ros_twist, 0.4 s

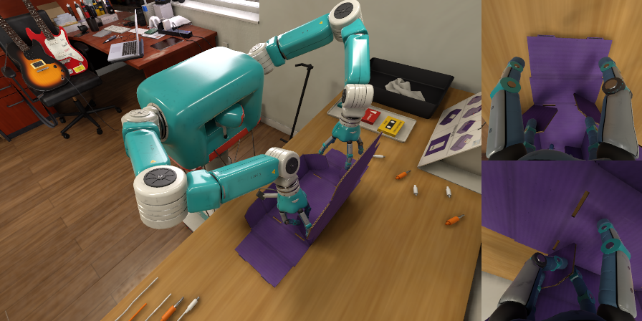R 514 -120 42, 39 -5 -92, 34 94 10, 0, tips 0 2 116, 71 0 124, 0 13 121, -47 0 123. L 480 182 74, 6 -7 -100, 69 72 -1, 126, tips 0 73 123, 73 0 123, 0 -72 124, -66 0 125. Base. Camera 642 -446 672, -50 47 -73, 73 68 -6

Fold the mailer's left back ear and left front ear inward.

right_twist: {linear: {x: 0.007, y: -0.001, z: 0.034}, angular: {x: 0.06, y: 0.06, z: -0.03}}
right_gripper: {position: 0.000}
right_thumb: {thumb_x: 0.000, thumb_y: 0.000, thumb_z: 0.000}
right_index: {index_x: 0.013, index_y: 0.000, index_z: -0.010}
right_middle: {middle_x: 0.000, middle_y: 0.000, middle_z: 0.000}
right_ring: {ring_x: 0.007, ring_y: 0.000, ring_z: -0.002}
left_twist: {linear: {x: 0.002, y: 0.026, z: 0.048}, angular: {x: -0.13, y: -0.14, z: -0.01}}
left_gripper: {position: 0.126}
left_thumb: {thumb_x: 0.000, thumb_y: 0.000, thumb_z: 0.000}
left_index: {index_x: 0.000, index_y: 0.000, index_z: 0.000}
left_middle: {middle_x: 0.000, middle_y: 0.000, middle_z: 0.000}
left_ring: {ring_x: -0.003, ring_y: 0.000, ring_z: 0.000}
cmd_vel: {linear: {x: 0.000, y: 0.000}, angular: {z: 0.000}}
